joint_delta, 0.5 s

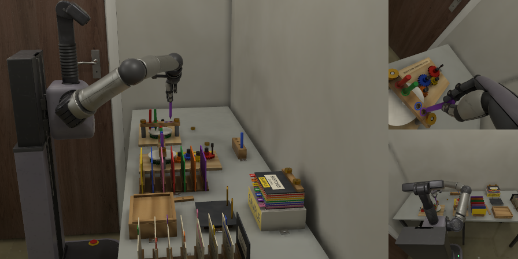R joints 127 24 69 92 145 53 143, 443 94 177, 0 0 -100, 1 100 0, 2, tips 13 32 104, 20 44 105, 5 49 105, -8 36 47. Torso joints 600. Base. Camera 302 -1838 655, 12 95 -30, 99 -13 -1

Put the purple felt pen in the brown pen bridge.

R487501491509491482495498t501509497i499497499m500494497r500500500
